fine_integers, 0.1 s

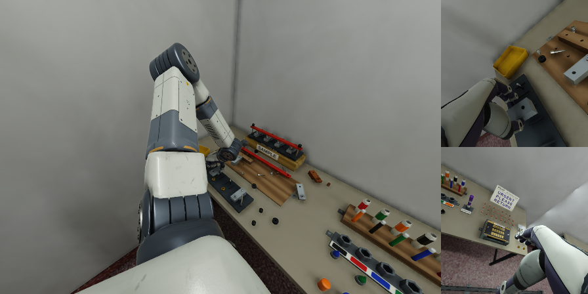R 340 -497 433, 0 0 -100, 100 0 0, 96, tips 15 -12 123, 21 106 124, 4 106 125, -13 107 122, -28 104 102. L 287 588 72, 0 0 -100, 30 -95 0, 24, tips 15 -26 124, 24 -66 125, 6 -66 126, -10 -43 56, -22 -42 51. Base. Head 67 36. Camera 85 80 610, 32 74 -59, 92 -40 0
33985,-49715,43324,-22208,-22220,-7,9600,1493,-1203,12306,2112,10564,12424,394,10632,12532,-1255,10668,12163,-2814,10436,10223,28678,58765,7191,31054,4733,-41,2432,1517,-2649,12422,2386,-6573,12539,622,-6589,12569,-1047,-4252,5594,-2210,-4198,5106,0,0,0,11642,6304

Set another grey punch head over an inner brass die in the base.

33986,-49728,43316,-22208,-22219,-8,9600,1492,-1200,12307,2112,10562,12425,393,10631,12533,-1256,10666,12164,-2815,10434,10224,28585,58805,6591,31059,4733,-50,934,1690,-4881,11670,2203,-5402,12213,566,-5420,12138,-1019,-4238,5590,-2142,-4117,5077,7,-3,2,11631,6304
